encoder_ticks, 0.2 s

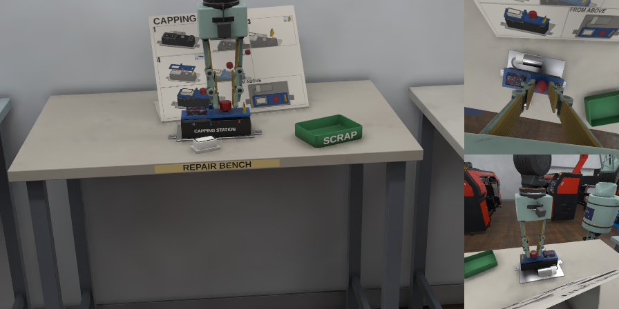R joints -34 55 84 0 40 -60, 777 503 102, 0 0 -100, 100 5 0, 37. Torso joints 258. Camera 725 -1383 702, 3 93 -37, 100 -5 -4
1663,2679,3004,2052,2508,1371,37,258

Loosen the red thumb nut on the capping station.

1662,2678,3005,2051,2507,1599,37,258
